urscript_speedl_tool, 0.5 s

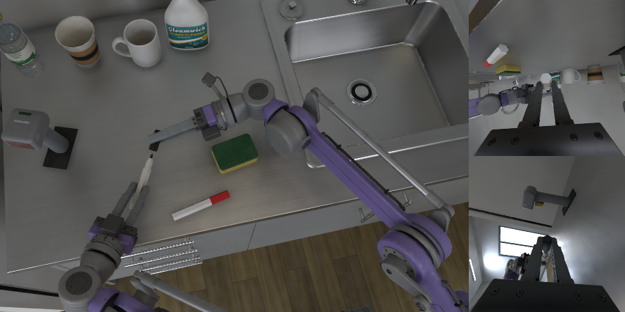R -152 841 357, -93 14 -33, 7 98 20, 16. L -182 858 250, 26 40 88, -96 0 28, 17. Camera 945, 2 93 36, 100 -2 0

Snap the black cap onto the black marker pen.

speedl(in_tool([-0.045, 0.001, 0.031, -0.04, 0.01, 0.01]), a=5) # right
rq_move(255) # right
speedl(in_tool([0.000, 0.000, 0.000, 0.00, 0.00, 0.00]), a=5) # left
rq_move(255) # left
